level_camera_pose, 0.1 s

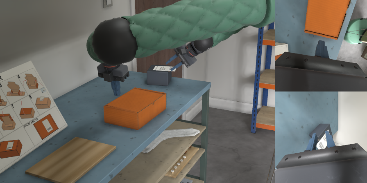R 147 600 1978, -70 63 33, -57 -78 26, 29. L -94 569 1531, 11 96 24, 87 3 -50, 0. Base. Camera 724, -1 35 94, 100 2 0
R537650744430563533443422526029 L477642633511596524587503450000 B500500500

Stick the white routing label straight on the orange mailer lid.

R548650755421544542458411515031 L476642633
